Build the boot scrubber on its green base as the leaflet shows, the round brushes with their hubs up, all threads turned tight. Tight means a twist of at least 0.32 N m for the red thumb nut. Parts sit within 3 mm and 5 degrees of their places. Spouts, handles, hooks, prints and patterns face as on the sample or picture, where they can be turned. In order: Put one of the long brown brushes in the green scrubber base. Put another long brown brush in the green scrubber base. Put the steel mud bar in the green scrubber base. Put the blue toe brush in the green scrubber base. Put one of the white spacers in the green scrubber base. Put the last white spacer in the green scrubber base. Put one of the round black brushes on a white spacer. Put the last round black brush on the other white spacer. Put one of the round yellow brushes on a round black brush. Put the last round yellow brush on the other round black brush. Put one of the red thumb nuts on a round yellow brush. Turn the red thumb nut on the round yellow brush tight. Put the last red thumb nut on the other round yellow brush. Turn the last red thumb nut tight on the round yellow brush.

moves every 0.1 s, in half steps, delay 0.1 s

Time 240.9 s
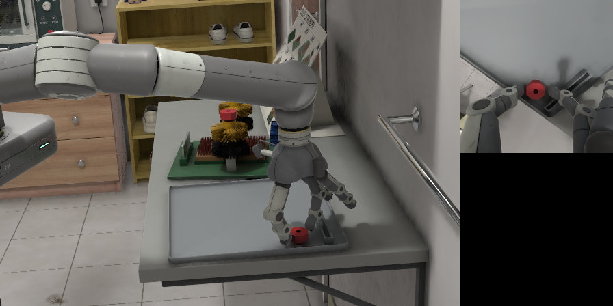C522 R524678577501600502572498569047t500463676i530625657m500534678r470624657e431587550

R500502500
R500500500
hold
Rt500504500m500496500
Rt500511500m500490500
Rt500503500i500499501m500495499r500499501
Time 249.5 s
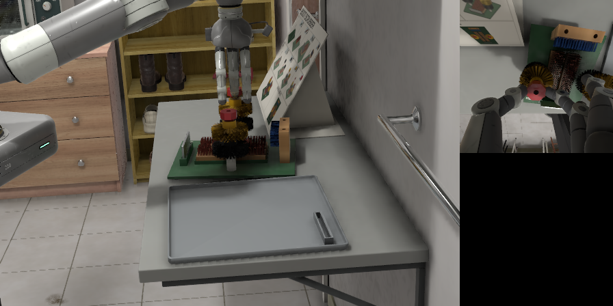C522 R496645716500600500492500400031t500471675i530594676m500526677r470597676e451575627

R499498502502576501500
R499498502502556501500e503508497
R499498502500530500500
hold
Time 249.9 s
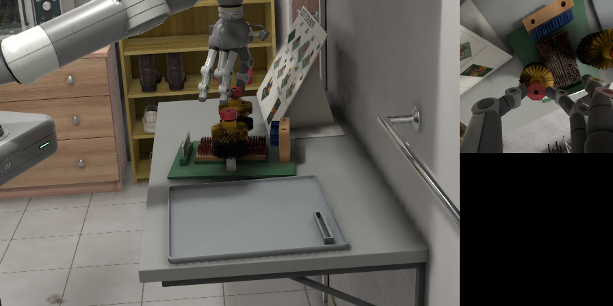C522 R496645716499600500443499418031t500471675i530594676m500526677r470597676e451576628

R499498502501500498500
hold
hold
Rt500513496m500481494
R499498502500496500500t500504499m500493498
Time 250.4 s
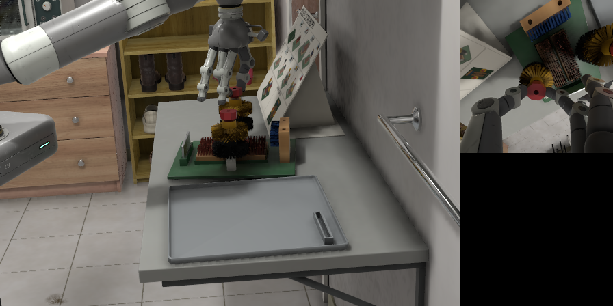C522 R496645716500600499442499419031t500471675i530594676m500526677r470597676e452576628

R500498500503484499500t500499500m500501500
R499498502503468499500t500498500m500502500
R500498500502440501500t500497500m500502500
R500500500500416500500t500496500m500503500e499498502
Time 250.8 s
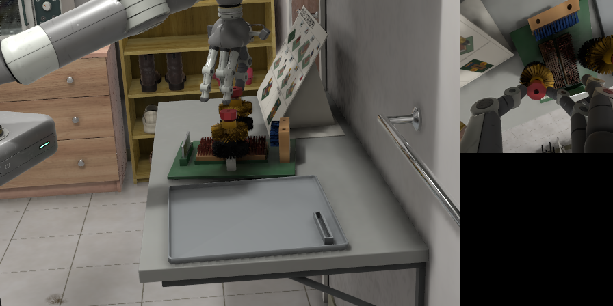C522 R495644716500600500457500410036t500469675i530594676m500529678r470597676e451576627

R501500498500406500500t500494500i500514493m500505500r500514492
R501500498500406500500i500517491m500505500r500517490
R500500500500406500500t500497500i500517490m500503500r500516490e499498502
R500500500500406500500i500516489r500514490
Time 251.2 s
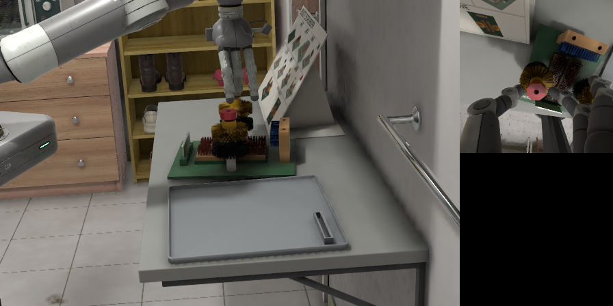C522 R496645716500600500527500404047t500464676i530608670m500534678r470610669e451575628

R500500500500406500500i500514490r500512491
R500498500500406500500i500510492r500509493e498498499
R500498500500406500500
R500500500500406500500i500502498
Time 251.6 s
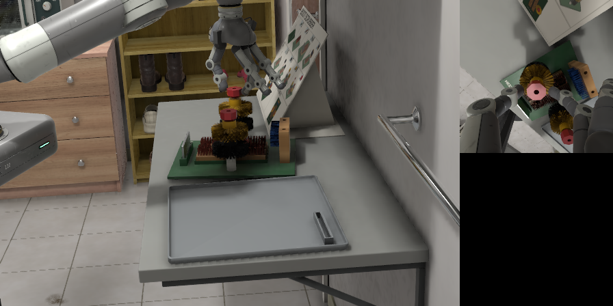C522 R496645716500600500584500446048t500464676i530622659m500534678r470623659e451574628

R497498501500406500500i500504496e500500500
R498500499500406500500r500501499
R501502498499406502500
R500498500500408500500e499498502
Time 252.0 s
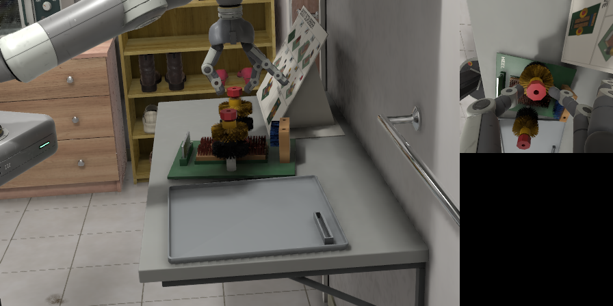C522 R496645716500600500599500516048t500463676i530622660m500534678r470624657e450574628

R499498502500406500500
R501500498500406500500
R500500500500406500500e500500500
R498500499500406500500
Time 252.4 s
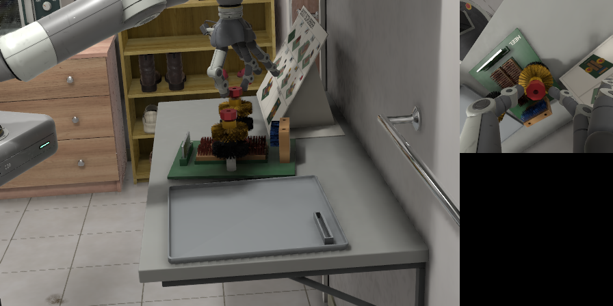C522 R496645716500600500563500578048t500463676i530622660m500534678r470625657e450572629

R501500498500406500500
R500498500500408500500e499498502
R500498500500408500500
R500500500500406500500e500500500
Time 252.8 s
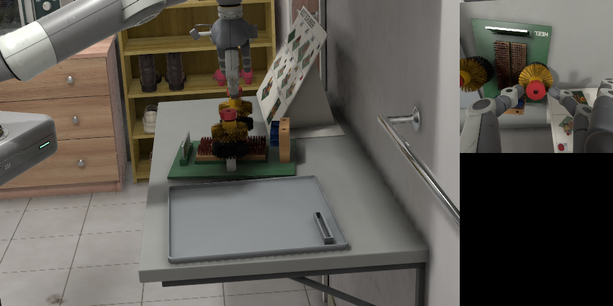C522 R495644716500600500496500600048t500463676i530622660m500534678r470625657e450572628

R500500500500406500500
R500500500498406499500e498500499
R500500500498406499500
R498500499500406500500
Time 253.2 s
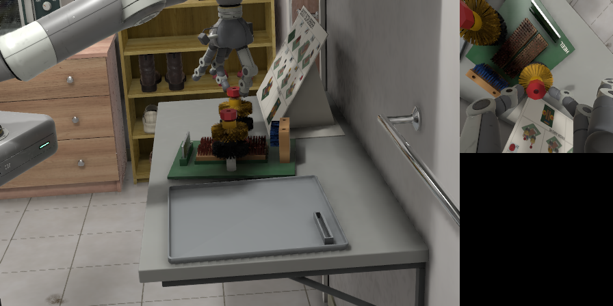C522 R496645716500600500430501571048t500463676i530622660m500534678r470625657e450572629

R501498498500406500500e500500496
R501498498500408500500
R500500500500416500500
R499500502500432500500
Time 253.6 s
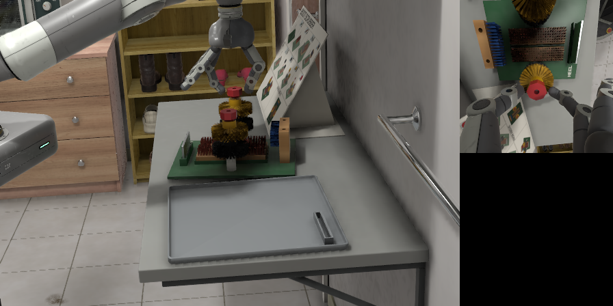C522 R496645716500600500400500508048t500463676i530622660m500534678r470625657e449572628

R498500499500454500500e503504499
R500500500500480500500
R500500500500496500500
hold
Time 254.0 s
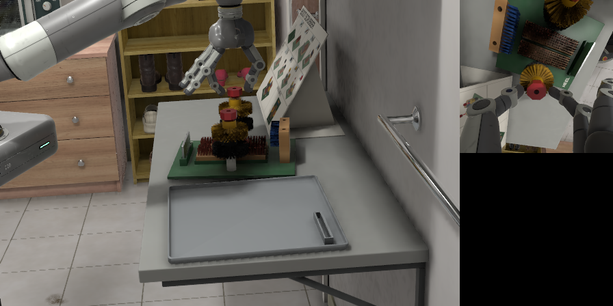C522 R496645716500600500402500479048t500463676i530622660m500534678r470625657e449572628

hold
Rt500507500i500503497m500492500
Rt500501500m500498500
Rt500507499i500501499m500489498r500496503
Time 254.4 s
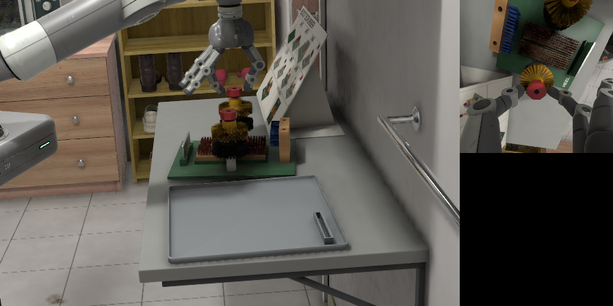C522 R496645716500600500402500479042t500466676i530622660m500531678r470625657e449572628

R501500498500504500500t500504500i500503497m500495500r500500499
R499500497500516500500r500501499
R501500498500532500500t500503501m500502501
R500500500500558500500t500503499m500494498
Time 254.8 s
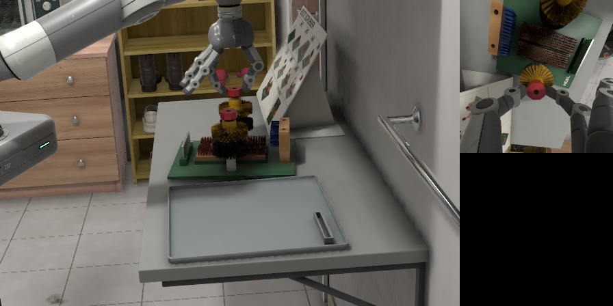C522 R495645716500600500401500488035t500469676i530620661m500528678r470624657e449571628

R500500500500582500500t500509497i500501499m500484494r500495505e502504501
R498500499500592500500t500514495i500497503m500473490r500493506
R500498500502596501500t500515495i500493505m500473490r500493506
R500498500500594500500t500516495i500493505r500492506e502504501
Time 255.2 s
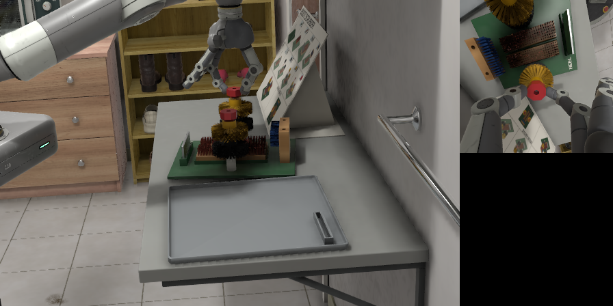C522 R495645716500600500412500548032t500471675i530618663m500526677r470620661e449572628

R500498500500594500500i500493505r500492506
R501498498500594500500i500492505r500492506
R501498498500594500500i500492505r500492505e501502498
R501498498500594500500i500493504r500492505
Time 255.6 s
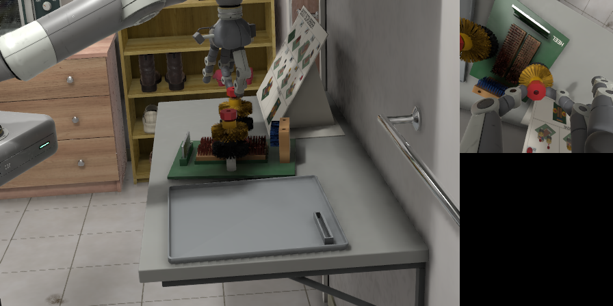C522 R495645716500600500467500594032t500471675i530608670m500526677r470611668e449572628

R501498498500594500500i500493504r500492505e502504496
R500498500501594498500r500492504
R501498498501596498500i500495502
R501498498500594500500e501504498
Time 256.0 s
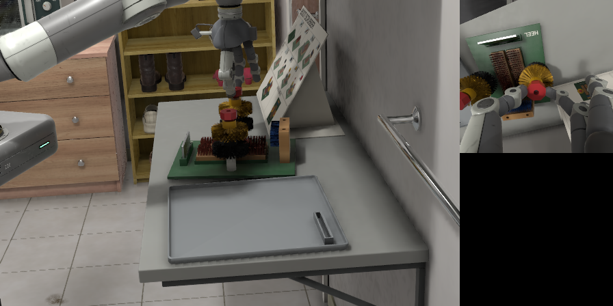C522 R495645716500600500539500592032t500471675i530601674m500526678r470601674e450572628

R501498498502594501500i500497501r500495502
R501498498502594501500i500496501
R501498498500594500500e503504499
R501498498500594500500
